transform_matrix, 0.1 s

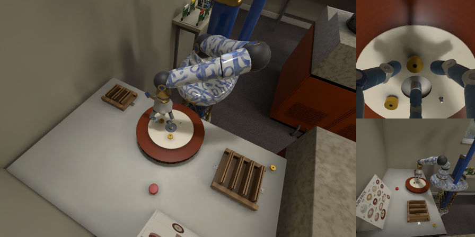R 405 -37 109, 0 0 -100, -81 59 0, 46, tips 0 -31 146, 27 16 146, -27 16 147. Base. Camera 819 199 810, -53 -20 -82, -46 88 8
matrix: -0.591 -0.807 -0.002 0.405 -0.807 0.591 0.002 -0.037 0.000 0.003 -1.000 0.109; gripper: 0.046; thumb: 0.000 -0.031 0.146; index: 0.027 0.016 0.146; middle: -0.027 0.016 0.147
base: 0.000 0.000 0.000

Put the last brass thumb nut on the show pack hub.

matrix: -0.488 -0.873 -0.010 0.405 -0.873 0.488 0.011 -0.011 -0.005 0.014 -1.000 0.114; gripper: 0.047
